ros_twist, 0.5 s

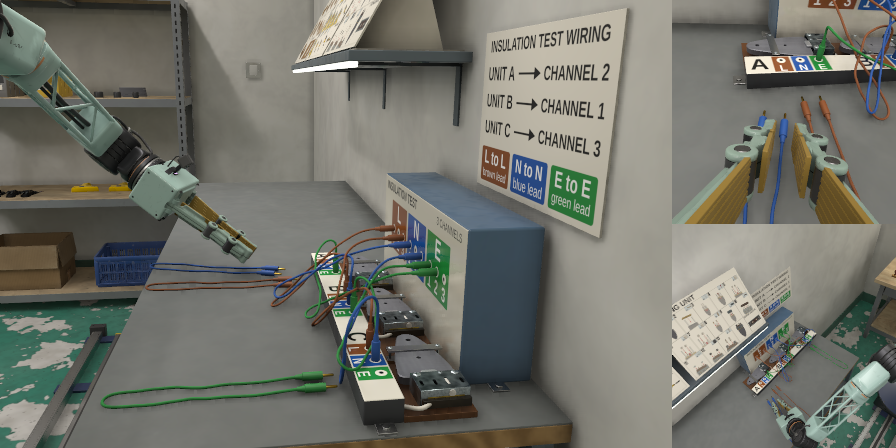R 593 933 57, 77 -23 -60, -29 -96 0, 21. Base. Camera 618 -262 404, 14 96 -24, 99 -14 1

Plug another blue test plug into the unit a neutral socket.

twist: {linear: {x: 0.059, y: -0.020, z: -0.037}, angular: {x: 0.00, y: 0.00, z: 0.00}}
gripper: {position: 0.021}
cmd_vel: {linear: {x: 0.000, y: 0.000}, angular: {z: 0.000}}
